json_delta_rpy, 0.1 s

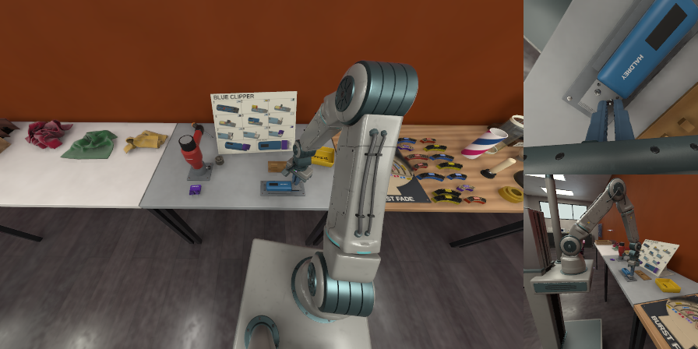R 478 77 41, 1 -1 -100, 61 79 0, 8. Base. Camera -4 162 729, 58 9 -81, 16 -99 0

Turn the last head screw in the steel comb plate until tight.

{"arm": {"position": {"x": -1.1, "y": -0.9, "z": 0.2}, "rotation": {"roll": 0.1, "pitch": 0.1, "yaw": -11.2}, "grip": 0.00}}
